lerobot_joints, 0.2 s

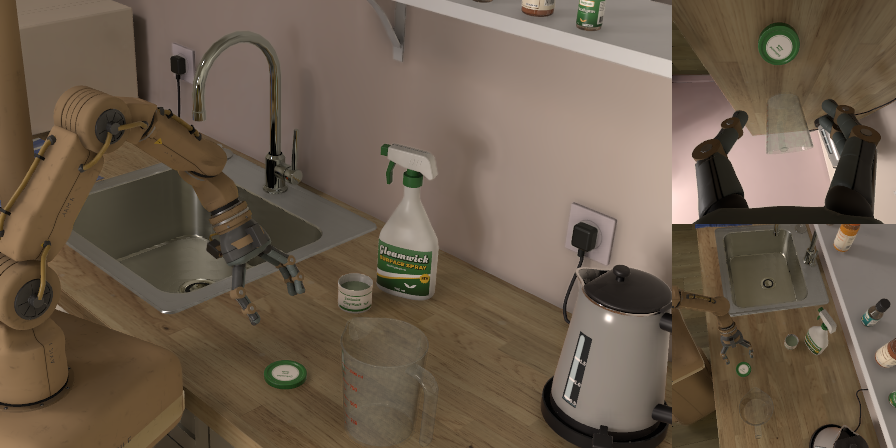R joints -78 30 101 -60 61 12, 253 308 132, 55 -3 -83, 19 98 10, 75, tips 0 -45 123, 10 44 123, -10 44 123. Torso joints 523. Camera 889 -739 886, -41 79 -45, 88 47 3
{"j1.pos": -77.5, "j2.pos": 29.6, "j3.pos": 101.2, "j4.pos": -59.8, "j5.pos": 60.6, "j6.pos": 12.4, "grip.pos": 71, "thumb_x.pos": 0.0, "thumb_y.pos": -45.1, "thumb_z.pos": 122.7, "index_x.pos": 9.7, "index_y.pos": 44.3, "index_z.pos": 123.1, "middle_x.pos": -9.7, "middle_y.pos": 44.3, "middle_z.pos": 123.1, "t1.pos": 523.3}

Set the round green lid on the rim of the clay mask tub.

{"j1.pos": -78.7, "j2.pos": 38.0, "j3.pos": 104.4, "j4.pos": -72.9, "j5.pos": 55.3, "j6.pos": 28.6, "grip.pos": 75, "thumb_x.pos": 0.0, "thumb_y.pos": -47.7, "thumb_z.pos": 122.3, "index_x.pos": 9.7, "index_y.pos": 46.7, "index_z.pos": 122.7, "middle_x.pos": -9.7, "middle_y.pos": 46.7, "middle_z.pos": 122.7, "t1.pos": 523.4}
